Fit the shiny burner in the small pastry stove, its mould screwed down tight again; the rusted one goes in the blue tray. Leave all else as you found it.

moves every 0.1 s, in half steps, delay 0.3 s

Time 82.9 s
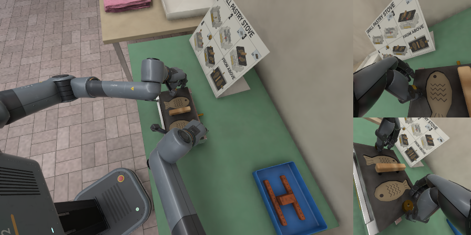C566 R510659298500600500567500574041t513514624i526571625m506572625r485572621e513594194 L499659352500600500432500427040t523485625i526428625m506428625r485428621e393635335

R517500461t498499500e501486470 L522496464500502500500t501499500
R519498475e500490481 L522498476
R508500493e500496494 L508500493
hold
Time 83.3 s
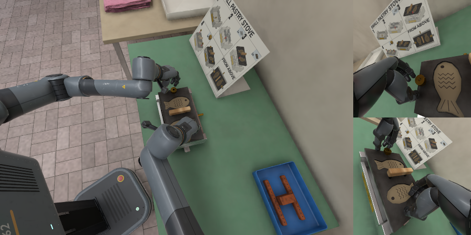C566 R507659297500600500567500574032t519523624i526571625m506572625r485572621e513593190 L495659352501600500434500425033t515478623i526428625m506428625r485428621e391636334

R497500503 L497500503500500500500
R498498501 L498498501
hold
hold
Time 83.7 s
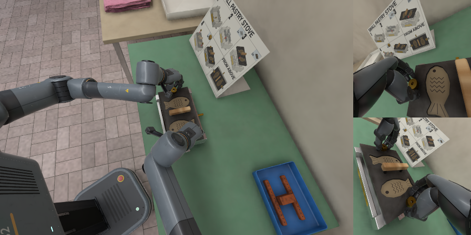C566 R509659295500600500567500574033t517522624i526571625m506572625r485572621e513592189 L497660350500600500433500426034t516478623i526428625m506428625r485428621e392636334

hold
hold
hold
hold
